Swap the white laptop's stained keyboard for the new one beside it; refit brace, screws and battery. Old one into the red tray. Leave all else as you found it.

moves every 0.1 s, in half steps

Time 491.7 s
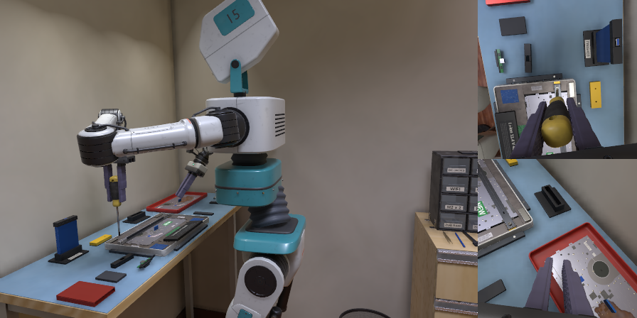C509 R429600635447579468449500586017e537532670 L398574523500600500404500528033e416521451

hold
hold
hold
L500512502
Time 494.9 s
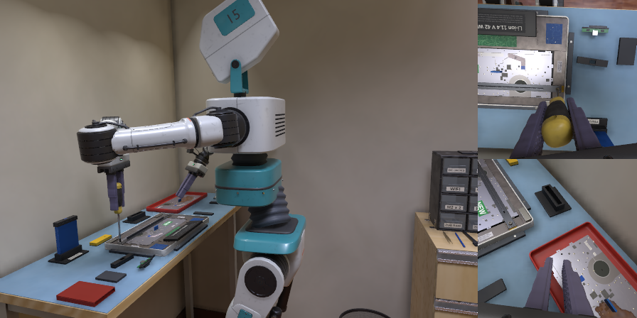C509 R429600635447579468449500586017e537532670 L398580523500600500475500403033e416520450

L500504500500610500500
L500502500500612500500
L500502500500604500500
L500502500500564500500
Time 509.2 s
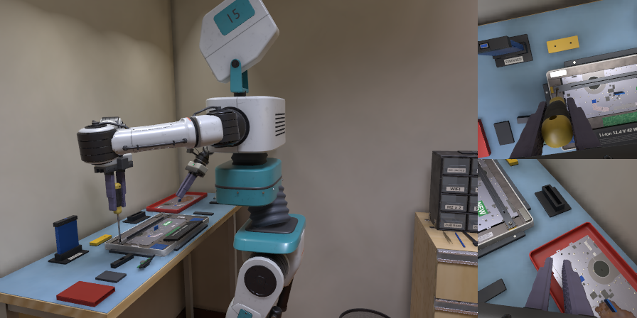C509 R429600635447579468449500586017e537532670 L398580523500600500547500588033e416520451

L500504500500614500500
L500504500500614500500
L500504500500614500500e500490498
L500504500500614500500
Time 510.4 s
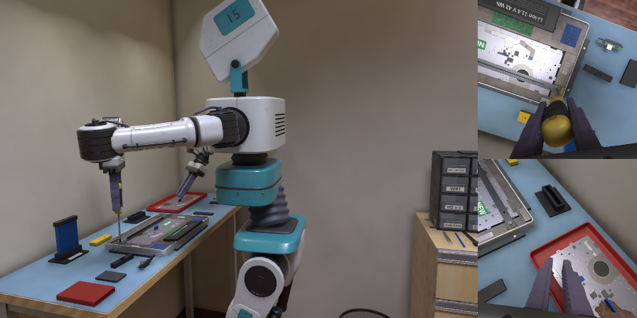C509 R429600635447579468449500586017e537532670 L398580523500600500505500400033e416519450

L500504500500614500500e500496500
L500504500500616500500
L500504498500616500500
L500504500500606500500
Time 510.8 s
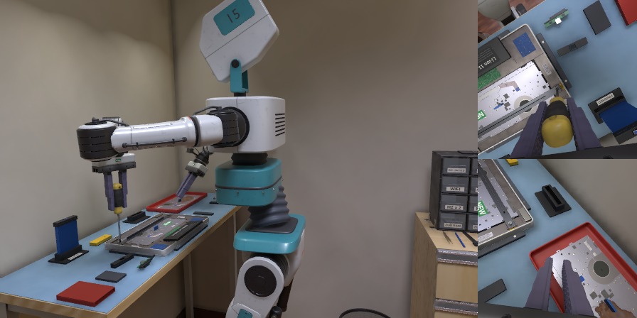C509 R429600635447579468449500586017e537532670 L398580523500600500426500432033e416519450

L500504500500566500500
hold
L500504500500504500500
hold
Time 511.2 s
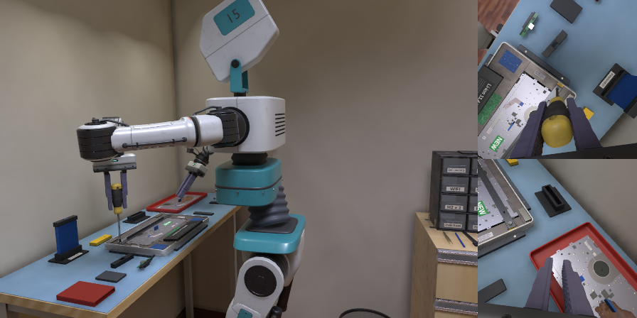C509 R429600635447579468449500586017e537532670 L398580523500600500410500456033e416519450

L500502500
L500496500
L500490500500492500500
L500490500500452500500
L500496500500410500500e500492498
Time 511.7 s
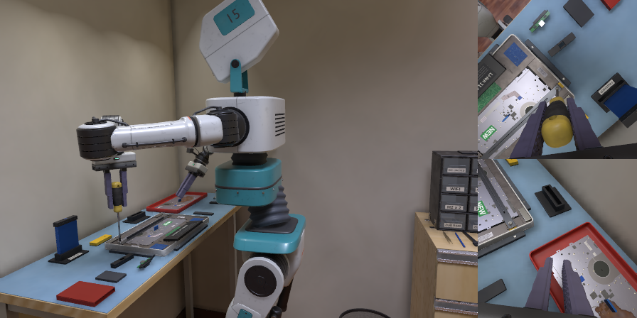C509 R429600635447579468449500586017e537532670 L398579523500600500424500435033e416518450

L500500500500390500500
L500498500500386500500
L500498500502388500500
L500500500502388500500
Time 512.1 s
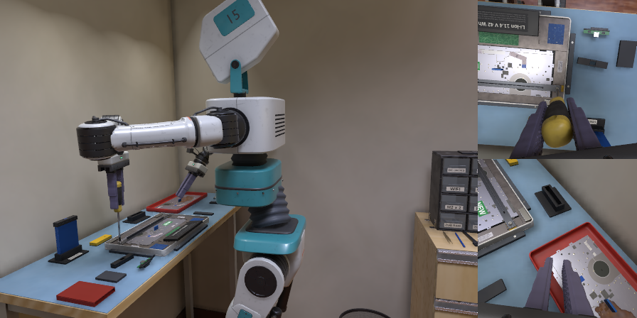C509 R429600635447579468449500586017e537532670 L398579523500600500500500400033e416518450

L500500500500386500500
L500500500500386500500
L500500502500388500500
L500500500500388500500e500498500
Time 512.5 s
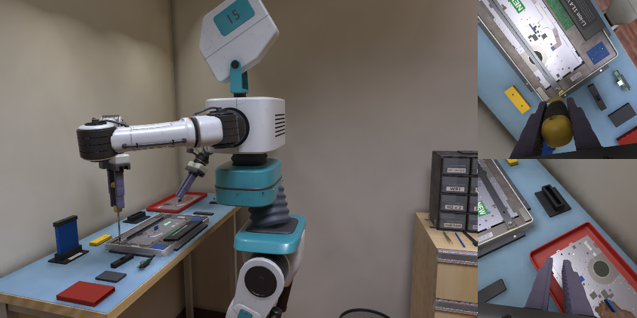C509 R429600635447579468449500586017e537532670 L398579523500600500569500428033e416519451

L500498500502386500500
L500498500502386500500
L500500500500388500500
L500500500500388500500
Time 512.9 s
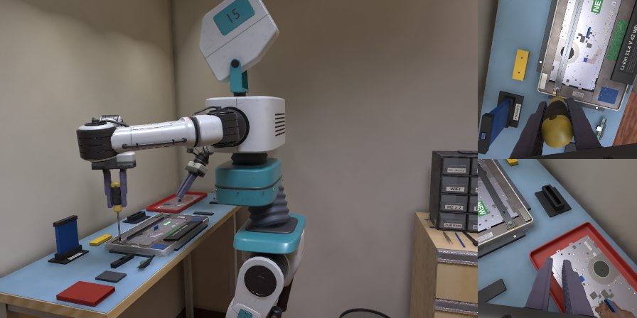C509 R429600635447579468449500586017e537532670 L398579523500600500599500516033e416519450

L500500500500386500500e500498500
L500500500500386500500
L500500500500386500500
L500500500500386500500
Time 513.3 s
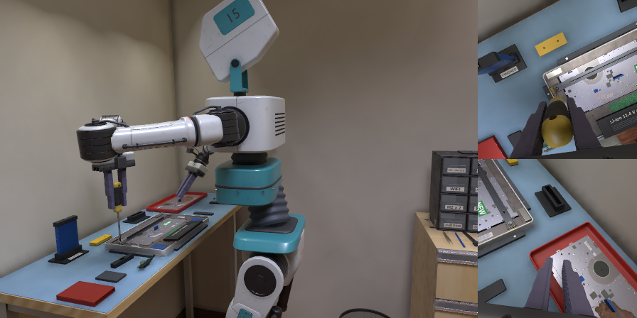C509 R429600635447579468449500586017e537532670 L398579523500600500551500586033e416519450

L498500500500388500500e500494498
L500500500500388500500
L500498500500386500500
L500500500500394500500
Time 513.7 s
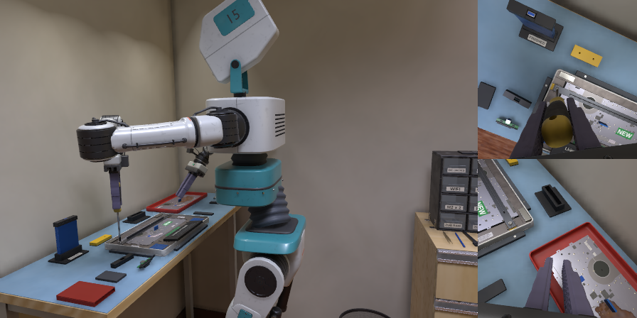C509 R429600635447579468449500586017e537532670 L398579523500600500468500595033e416519450

L500508500500436500500
L500512500500486500500
L500508500498544500500
L500504500500590500500
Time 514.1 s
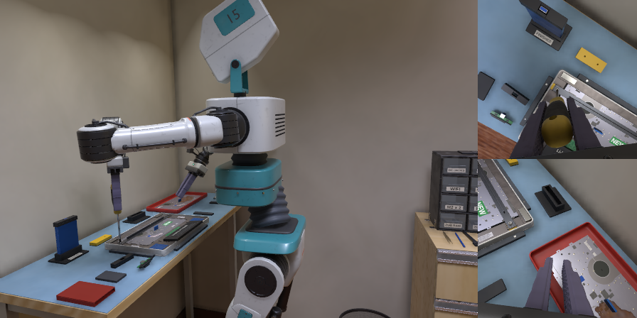C509 R429600635447579468449500586017e537532670 L398580523500600500473500596033e416520451

L500504500500610500500
L500504500500616500500
L500504500500616500500
L500504500500616500500e500494500
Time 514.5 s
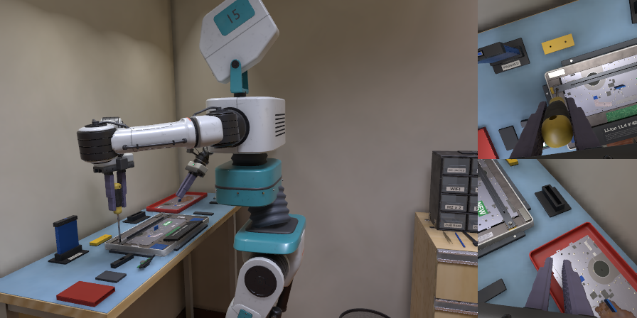C509 R429600635447579468449500586017e537532670 L398580523500600500556500583033e416520451

L500504500500616500500
L500504498500614500500
L500504498500614500500
L500504500500616500500
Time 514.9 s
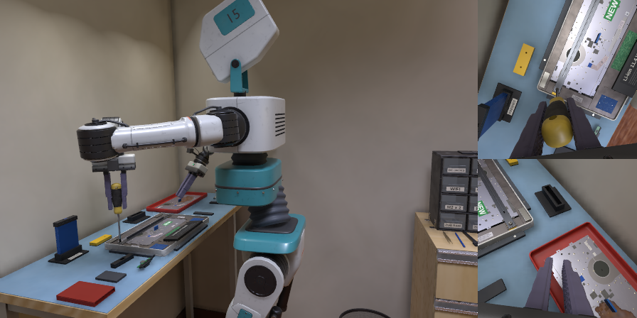C509 R429600635447579468449500586017e537532670 L398580523500600500599500511033e416519450

L500504500500614500500
L500504500500614500500
L500504500500616500500
L500504500500616500500e500496500
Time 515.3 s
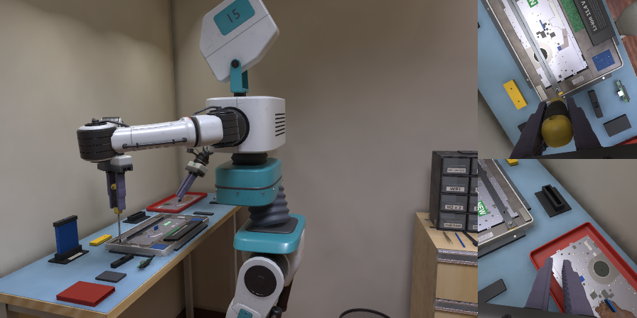C509 R429600635447579468449500586017e537532670 L398580523500600500572500431033e416519450

L500504500500614500500
L500504500500614500500
L500504500500616500500
L500504500500616500500
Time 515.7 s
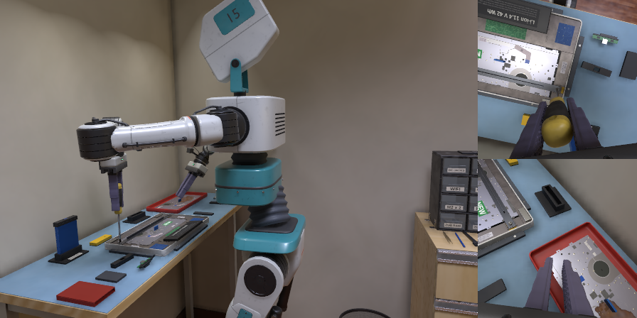C509 R429600635447579468449500586017e537532670 L398580523500600500494500400033e416518450

L500504500500614500500
L500504500500614500500e500496500
L500504500500614500500
L500504500500608500500
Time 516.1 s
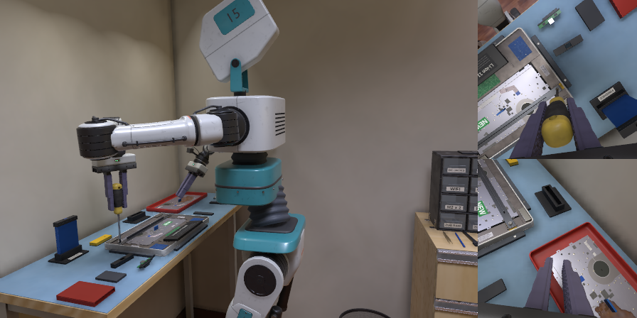C509 R429600635447579468449500586017e537532670 L398580523500600500420500439033e416518450

L500504500500568500500
hold
hold
hold
L500496500
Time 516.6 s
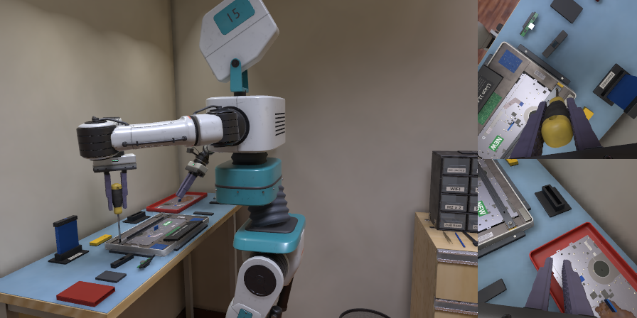C509 R429600635447579468449500586017e537532670 L398580523500600500410500456033e416518450

L500490500500494498500
L500490500500456500500
L500496500500416500500
L500498500500400500500
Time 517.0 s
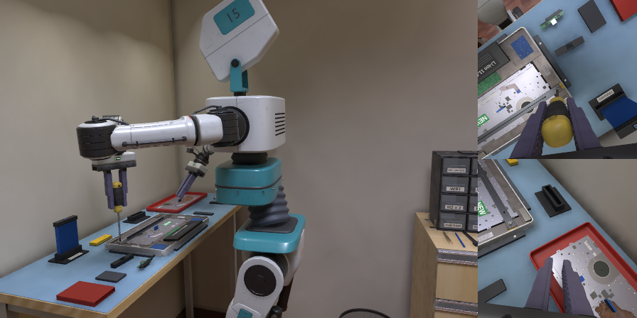C509 R429600635447579468449500586017e537532670 L398579523500600500437500422033e416518450

L500500500500396500500e500492498
L500500500500396500500
L500498500502396500500
L500498500502396500500
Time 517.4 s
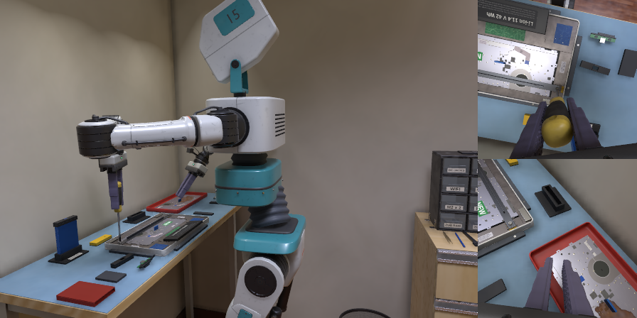C509 R429600635447579468449500586017e537532670 L398579523500600500512500401033e416517450

L500500500500396500500
L500500502500396500500
L500500502500396500500
L500500500500396500500
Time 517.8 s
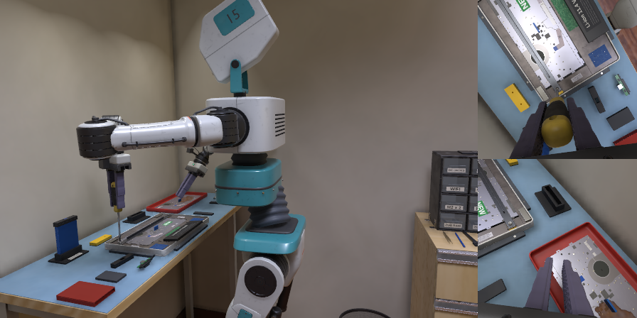C509 R429600635447579468449500586017e537532670 L398579523500600500579500439033e416518450

L500500500500396500500
L500500500500396500500e500498500
L500500500500394500500
L500500500500394500500
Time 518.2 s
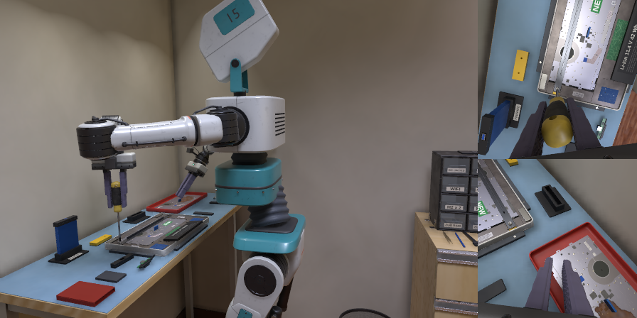C509 R429600635447579468449500586017e537532670 L398579523500600500599500515033e416518451

L500500500500404500500
L500506500500440500500
L500512500500486500500
L500510500500540500500
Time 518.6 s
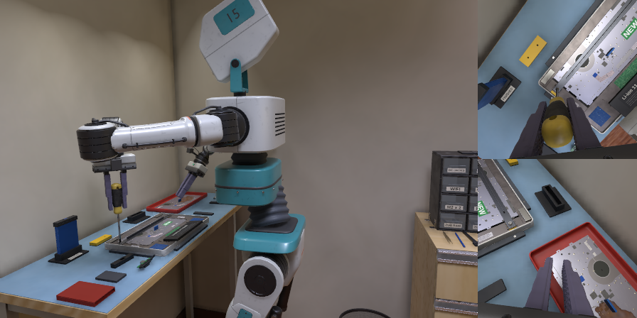C509 R429600635447579468449500586017e537532670 L398580523500600500590500544033e416519451

L500504500500580500500e500492498
L500504500500598500500
L500504500500602500500
L500504498500602500500
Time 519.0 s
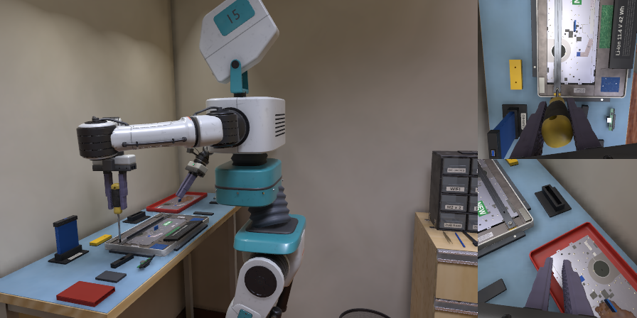C509 R429600635447579468449500586017e537532670 L398580523500600500596500473033e416518451

L500504498500602500500
L500504500500602500500
L500504500500602500500
L500504500500602500500
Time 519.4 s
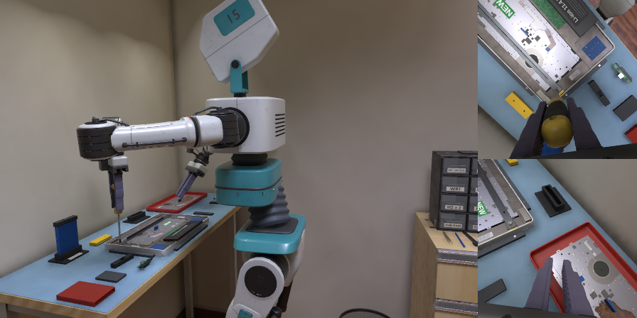C509 R429600635447579468449500586017e537532670 L398580523500600500551500414033e416518450

L500504500500604500500
L500504500500604500500e500494500
L500504500500604500500
L500504500500604500500
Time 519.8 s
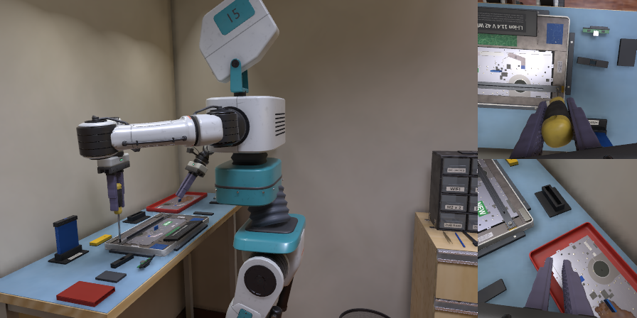C509 R429600635447579468449500586017e537532670 L398580523500600500478500403033e416517450

L500504500500596500500
L500504500500562500500
hold
L500504500500508500500
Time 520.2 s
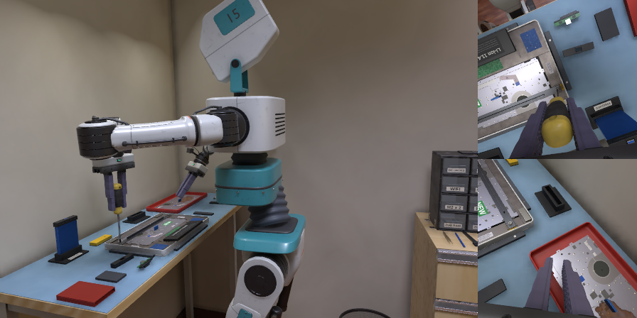C509 R429600635447579468449500586017e537532670 L398580523500600500446500416033e416518450

hold
hold
L502502500500498500500
L502502500500494500500
L500500500500492500500
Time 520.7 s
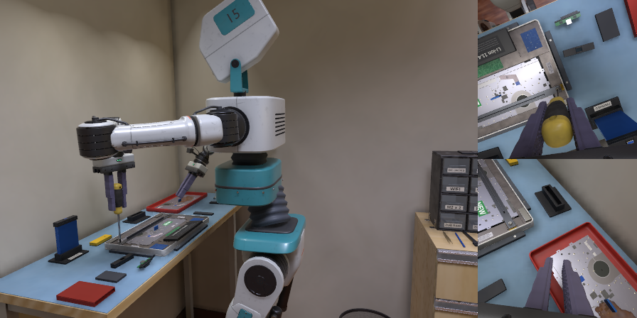C509 R429600635447579468449500586017e537532670 L398580523500600500447500415033e416518450

L500498500500490500500
L500484500
L500470500500496500500
L502468506500488500500
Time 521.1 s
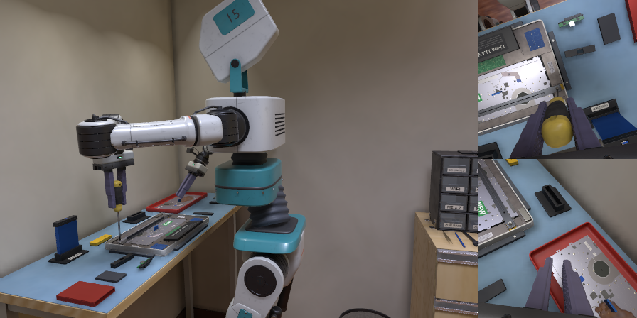C509 R429600635447579468449500586017e537532670 L398577523500600500452500412033e416516450

L505474514500476500500
L507482522500462500500
L510490529500450500500
Re500502500 L512492535500438500500e490490531
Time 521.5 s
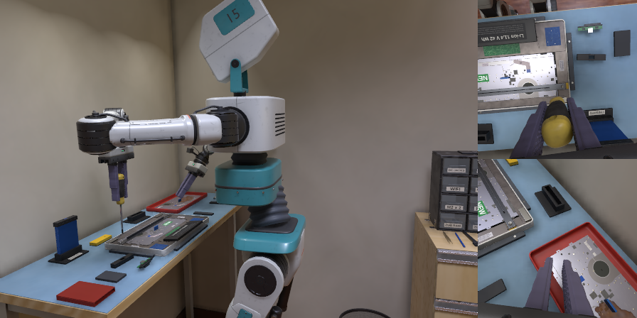C509 R429600635447579468449500586017e537532670 L400573528500600500478500402033e414515455

L514488539500428500500e488490537
L517486545502416500500e489492541
L517488551502408500500e489486547
L519490553502404500500
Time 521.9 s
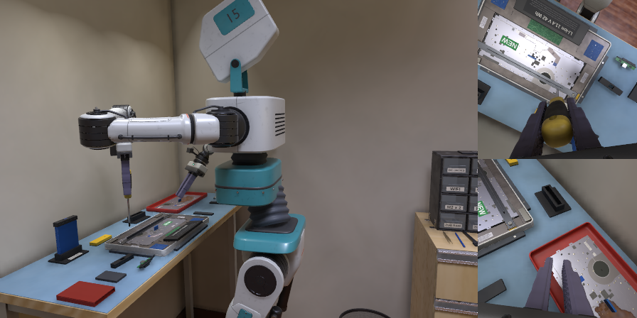C509 R429600635447579468449500586017e537532670 L403570538500600500539500408033e411512464

L519492555502402500500
L519494555502400500500
L517498553500400500500
L517500553500400500500
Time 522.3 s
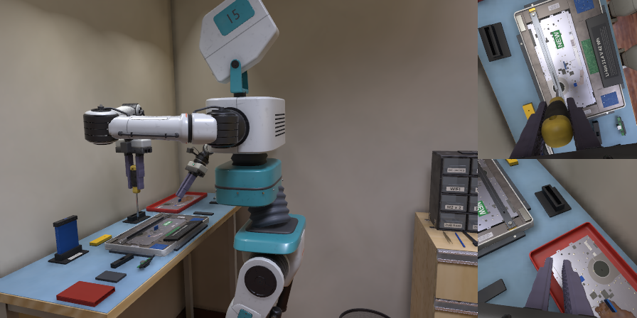C509 R429600635447579468449500586017e537532670 L407569550500600500592500460033e410510475

L519500555502400500500
L519498555502400500500
L519498553500400500500
L519500553500402500500
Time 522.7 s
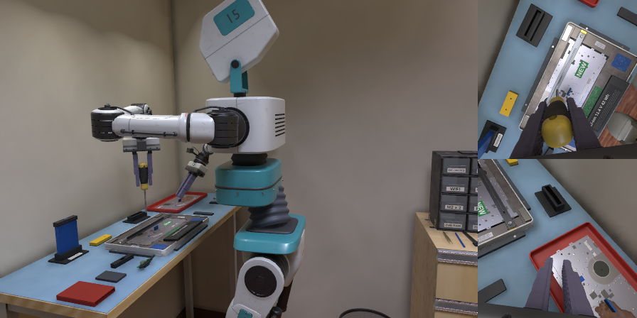C509 R429600635447579468449500586017e537532670 L411569562500600500594500535033e410509487

L519500555500402500500
L517500555502400500500
L517500553502400502500
L519498553500400502500
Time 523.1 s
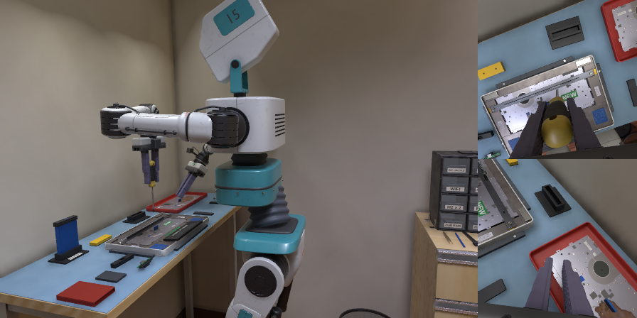C509 R429600635447579468449500586017e537532670 L415569572500600500552500585033e412508499

L519498553500400500500
L519498553500402500500
L517498551502404500500
L517498549502410500500
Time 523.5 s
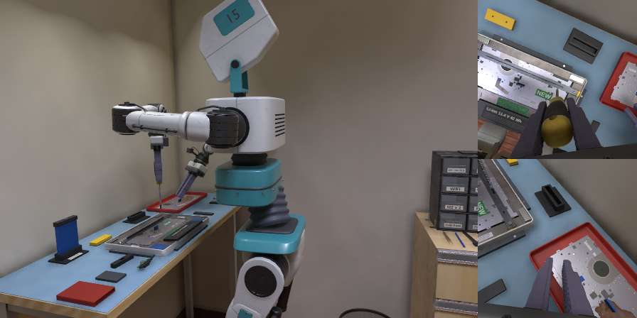C509 R429600635447579468449500586017e537532670 L419569584500600500479500598033e416507511

L515500543500418500500
L514500537500430500500
L512500531500440500500
L510504525500452500500
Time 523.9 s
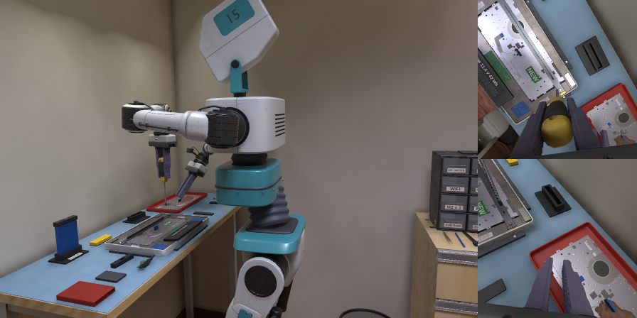C509 R429600635447579468449500586017e537532670 L423569594500600500424500565033e420506519

L507510520500464500500
L505520512502478500500
L502526504
L500518500500498500500
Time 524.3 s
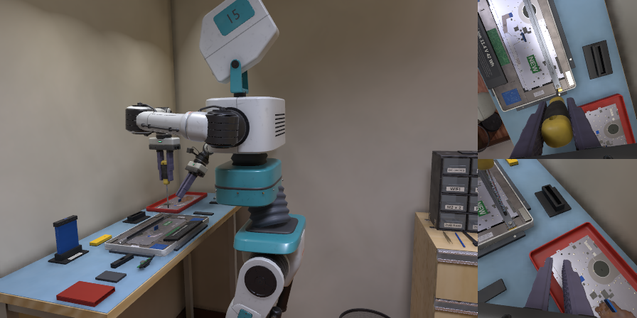C509 R429600635447579468449500586017e537532670 L424573597500600501414500550033e421508522

hold
hold
hold
L498512500
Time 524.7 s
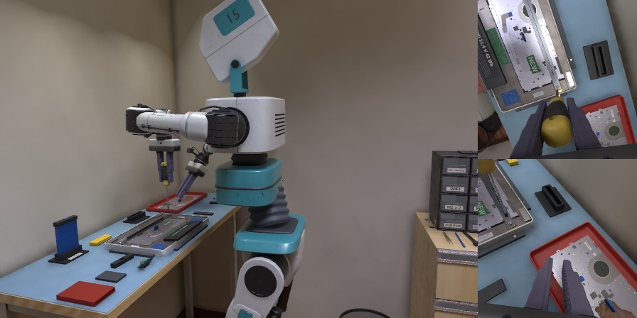C509 R429600635447579468449500586017e537532670 L424574597500600500413500550033e421508522

L496524500
L498526500
L500518498
L500514498
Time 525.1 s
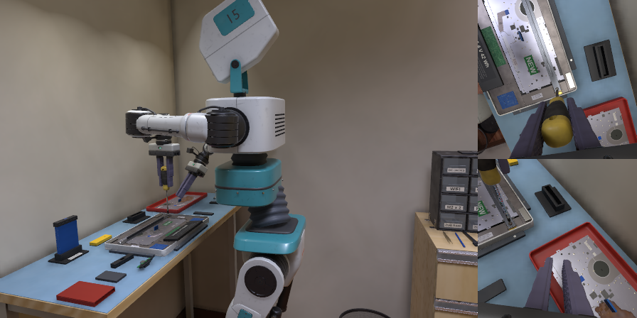C509 R429600635447579468449500586017e537532670 L423579597500600500413500550033e421511522

L500512500500508500500
L500508500500548500500
L498506500500588502500
L498506500500606502500
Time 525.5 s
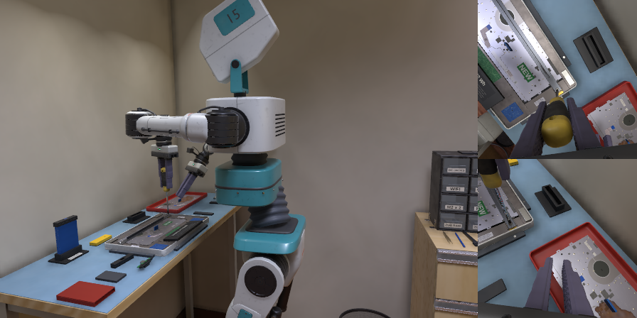C509 R429600635447579468449500586017e537532670 L423580597500600500429500570033e421512522

L498504502500610500500
L500504502498612500500
L500504502500612502500
L500504500500610502500
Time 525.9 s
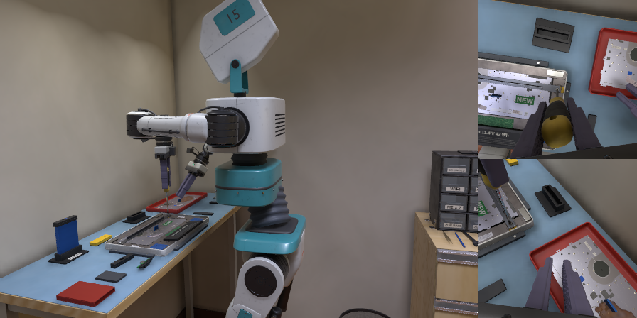C509 R429600635447579468449500586017e537532670 L424580597500600500515500599033e421512523

L500504500500610500500
L500504500500612500500
L500504500500612500500
L500504500500610500500
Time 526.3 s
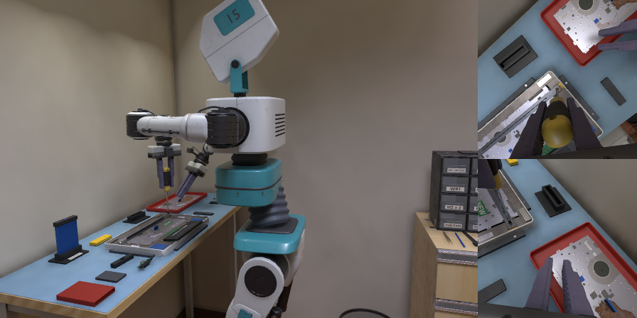C509 R429600635447579468449500586017e537532670 L424580597500600500584500554033e421512523

L500504500500610500500
L500504500500612502500
L500504500500612502500
L500504500500612500500
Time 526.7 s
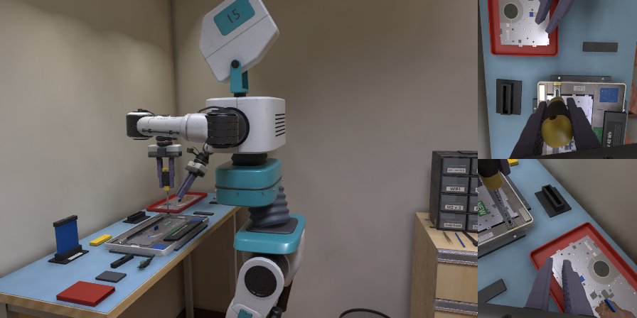C509 R429600635447579468449500586017e537532670 L424580597500600500596500473033e421512523

L500504498500610500500
L500504498500610500500
L500504500500612500500
L500504500500612500500
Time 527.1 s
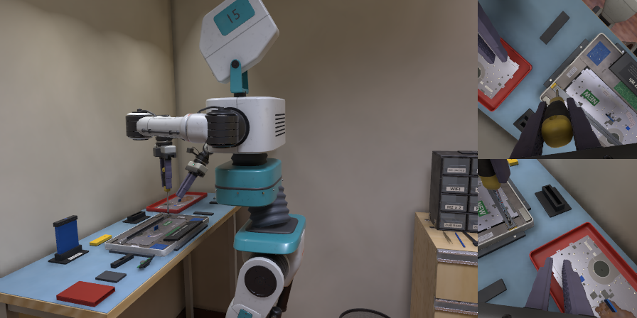C509 R429600635447579468449500586017e537532670 L424580597500600500544500410033e421513522

L500504500500610500500
L500504500500610500500
L498504500500612500500
L498504500500612500500
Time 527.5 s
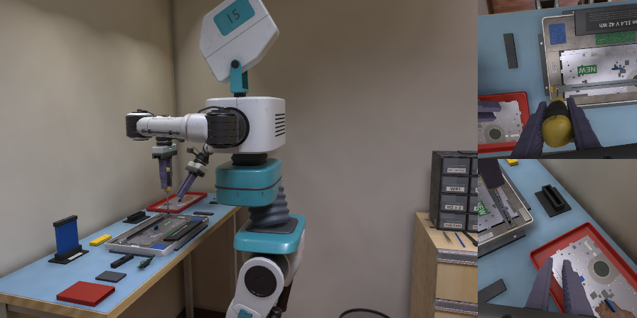C509 R429600635447579468449500586017e537532670 L424580597500600500462500408033e421513522

L498504500500610500500
L500504500500610500500
L500504500500604500500
L500504500500566500500
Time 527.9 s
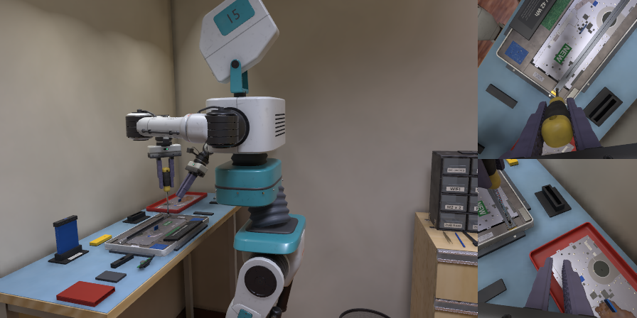C509 R429600635447579468449500586017e537532670 L424580597500600500406500465033e421513522

hold
hold
hold
L500496500
L500490500500492500500
